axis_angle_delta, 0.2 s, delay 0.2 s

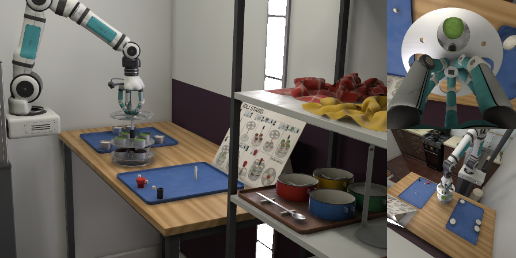R 462 -126 224, 0 -2 -100, 66 75 -2, 20, tips 0 -18 147, 17 -5 147, 11 15 146, -11 14 146, -17 -5 147. Base. Camera -348 -2233 707, 45 86 -24, 89 -46 2

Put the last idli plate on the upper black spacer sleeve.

position: 0.0 0.0 -1.0; gripper: 0.5; thumb: 0.0 1.6 -0.9; index: -2.2 0.7 -1.4; middle: -1.2 -1.8 -1.3; ring: 1.1 -1.8 -1.2; little: 2.4 0.4 -1.4
base: 0.0 0.0 0.0
